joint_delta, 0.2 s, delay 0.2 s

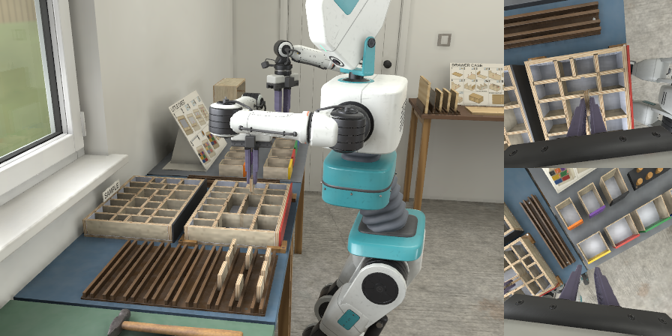R joints 120 72 -101 106 -76 104 62, 400 -379 239, 0 0 -100, -45 -89 0, 30. L joints 92 7 -93 94 -88 88 8, 396 -36 101, -1 1 -100, -98 -20 1, 9. Torso joints 327. Base. Camera -151 1438 666, 33 -89 -32, -94 -35 0

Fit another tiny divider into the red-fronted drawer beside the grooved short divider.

R500501500499500500499500 L489445496427490489487491 B500500500
